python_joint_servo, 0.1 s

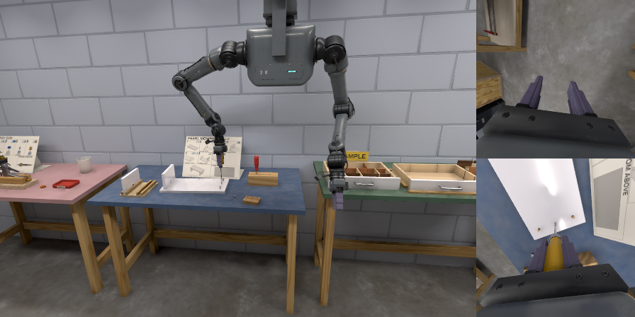R joints -39 69 -71 106 24 -31 -16, -105 -373 166, 0 0 -100, -100 8 0, 27. L joints -29 16 -10 95 4 -35 112, 317 284 132, 50 4 -86, -86 -9 -50, 50. Torso joints 759. Base. Camera 1477 96 748, -92 -21 -32, -21 98 -4
right.servo_j([-0.677, 1.202, -1.238, 1.848, 0.426, -0.536, -0.280])
right.gripper.move(0.027)
left.servo_j([-0.508, 0.272, -0.175, 1.657, 0.064, -0.613, 1.948])
left.gripper.move(0.050)
torso.move(0.759)
base.move(0.000, 0.000, 0.000)

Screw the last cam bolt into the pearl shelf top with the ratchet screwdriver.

right.servo_j([-0.627, 1.200, -1.294, 1.830, 0.428, -0.531, -0.660])
right.gripper.move(0.000)
left.servo_j([-0.509, 0.273, -0.174, 1.659, 0.063, -0.614, 1.949])
